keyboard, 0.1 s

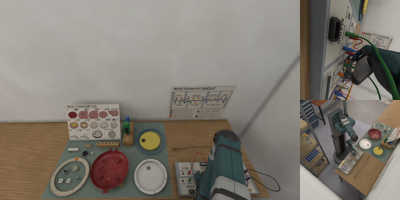R 356 959 333, 76 56 33, -39 0 92, 0, tips 18 35 107, 18 56 109, 7 45 64. Base. Camera 1015, 0 66 75, 100 0 0

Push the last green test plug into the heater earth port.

> s1
